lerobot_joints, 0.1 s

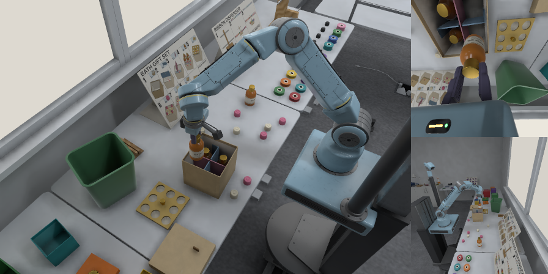R joints -8 40 45 92 -51 72 31, 497 319 273, 0 0 -100, -18 98 0, 27. Torso joints 583. Base. Camera 101 884 1093, 34 -55 -76, -85 -53 1
{"j1.pos": -7.9, "j2.pos": 39.6, "j3.pos": 44.7, "j4.pos": 91.8, "j5.pos": -51.0, "j6.pos": 72.2, "j7.pos": 30.9, "grip.pos": 38, "t1.pos": 583.3, "forward.pos": 0.0, "left.pos": 0.0, "turn_left.pos": 0.0}

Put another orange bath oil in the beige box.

{"j1.pos": -7.7, "j2.pos": 40.0, "j3.pos": 45.1, "j4.pos": 92.0, "j5.pos": -51.5, "j6.pos": 71.9, "j7.pos": 31.5, "grip.pos": 1, "t1.pos": 583.1, "forward.pos": 0.0, "left.pos": 0.2, "turn_left.pos": 0.0}
